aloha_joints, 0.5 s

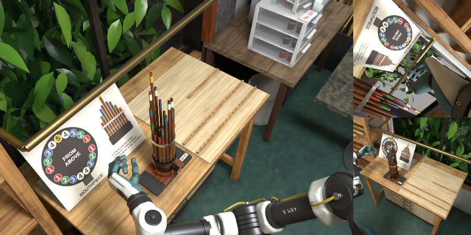R joints 23 19 83 -67 -75 -15, 460 -539 292, -40 -92 -3, 92 -40 -1, 12, tips 15 33 124, 24 61 126, 6 60 125, -10 41 66, -21 39 59. Torso joints 360. Base. Camera 476 26 1136, -18 -62 -76, -96 28 0
[0.400, 0.324, 1.444, -1.164, -1.310, -0.254, 0.13, 0.015, 0.033, 0.124, 0.024, 0.061, 0.126, 0.006, 0.060, 0.125, -0.010, 0.041, 0.066, -0.021, 0.039, 0.059, 0.360, 0.000, 0.000, 0.000]

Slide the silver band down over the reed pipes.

[0.401, 0.323, 1.443, -1.165, -1.310, -0.254, 0.13, 0.015, 0.033, 0.124, 0.024, 0.060, 0.126, 0.006, 0.060, 0.126, -0.010, 0.041, 0.066, -0.021, 0.039, 0.060, 0.360, 0.078, 0.050, -0.154]
